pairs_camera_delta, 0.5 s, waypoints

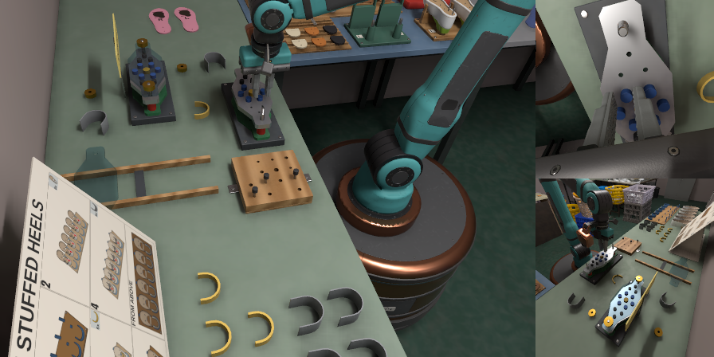R -15 -214 1104, -9 62 78, -96 15 -22, 20. Camera 1512, 7 -69 -72

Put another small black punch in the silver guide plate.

position x=+17 y=+128 z=-154 rotation rx=-4.0 ry=+0.3 rz=-1.1
